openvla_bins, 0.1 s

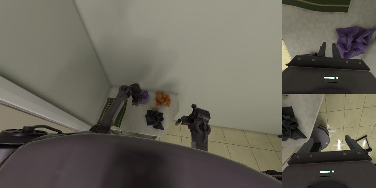R 319 226 678, 0 54 84, 99 13 -8, 110. L -36 83 804, 0 54 84, 16 -83 53, 21. Base. Head 9 57. Camera 1597, 0 -54 -84

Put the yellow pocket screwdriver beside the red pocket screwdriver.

128 128 128 128 128 128 255 145 130 128 128 128 128 48 128 128 128 128 128
